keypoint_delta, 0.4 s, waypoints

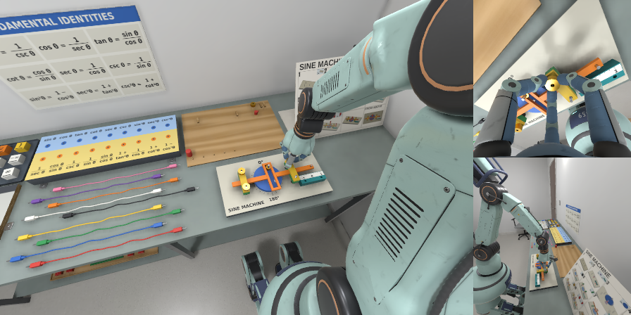R 187 563 358, -2 100 0, 56 1 -83, 19, tips 0 -17 146, 16 9 146, -15 8 146. Base. Camera 635, 0 84 55, 100 0 0

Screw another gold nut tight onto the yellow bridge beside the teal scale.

R501501499510500513486501493t500497500i503502500m498502500 B500500500
